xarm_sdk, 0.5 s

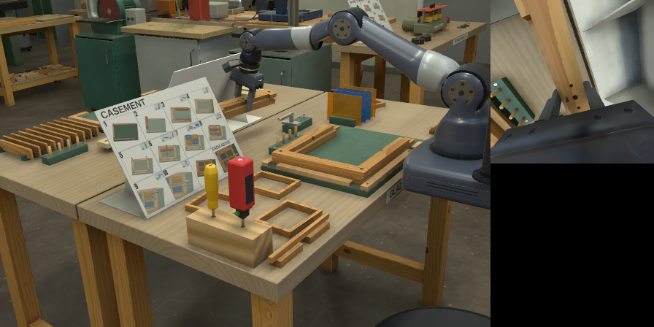R 781 30 132, 23 0 -97, 97 -10 23, 45. Base. Camera -321 1456 642, 57 -73 -38, -80 -60 -4
arm.set_servo_cartesian([780.8, 29.6, 132.4, 166.9, -1.3, 84.5])
arm.set_gripper_position(347)
base.move(0.0, 0.0, 0.0)

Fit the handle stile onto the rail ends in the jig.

arm.set_servo_cartesian([660.6, -36.7, 134.8, 172.1, -4.6, 58.3])
arm.set_gripper_position(274)
base.move(0.0, 0.1, 0.0)
